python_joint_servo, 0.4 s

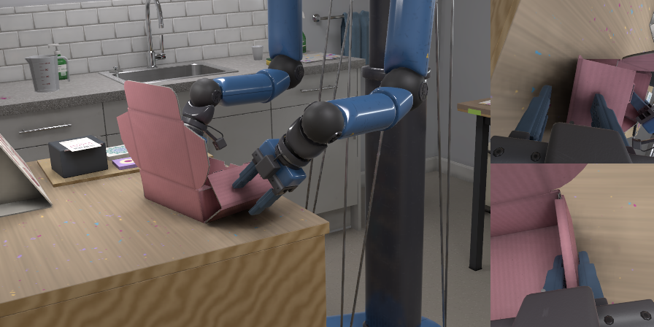R joints -12 -6 102 -6 -63 11, 514 -146 26, 55 2 -83, 3 -100 -1, 18. L joints 13 3 92 44 -86 -4, 513 154 61, 29 -65 -71, 2 -73 68, 54. Torso joints 780. Base. Camera 1251 1111 484, -58 -76 -28, -78 62 -5
right.servo_j([-0.204, -0.106, 1.772, -0.098, -1.091, 0.194])
right.gripper.move(0.018)
left.servo_j([0.219, 0.058, 1.614, 0.768, -1.499, -0.071])
left.gripper.move(0.054)
torso.move(0.780)
base.move(0.000, 0.000, 0.000)

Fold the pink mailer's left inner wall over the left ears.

right.servo_j([-0.213, -0.111, 1.754, -0.121, -1.055, 0.220])
left.servo_j([0.083, 0.039, 1.664, 0.744, -1.429, 0.041])
